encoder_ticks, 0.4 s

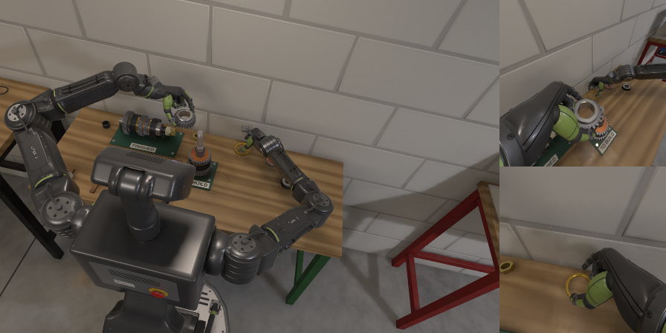R joints 70 40 -80 82 58 -39 67, 636 -127 821, 8 51 -85, 99 -11 2, 38, tips 15 10 124, 15 83 125, 6 44 74, -10 40 66, -21 39 60. L joints 99 48 -77 105 101 -61 45, 477 69 1071, -20 -47 -86, -91 41 -1, 44, tips 14 -7 125, 14 -86 125, 7 -45 63, -11 -43 56, -22 -42 51. Torso joints 340. Base. Camera -280 -214 1895, 60 3 -80, 20 -97 12
2840,2498,1138,2977,2712,1608,2811,38,15,10,124,15,83,125,6,44,74,-10,40,66,-21,39,60,3179,2595,1172,3238,3192,1359,2564,44,14,-7,125,14,-86,125,7,-45,63,-11,-43,56,-22,-42,51,340,0,0,2048

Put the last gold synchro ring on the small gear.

2838,2498,1138,2976,2708,1611,2812,38,15,10,124,15,83,125,6,44,74,-10,40,65,-21,39,59,3162,2522,1135,3247,3116,1413,2644,29,17,-45,117,19,-47,117,7,-45,64,-11,-44,55,-22,-42,51,342,0,0,2048
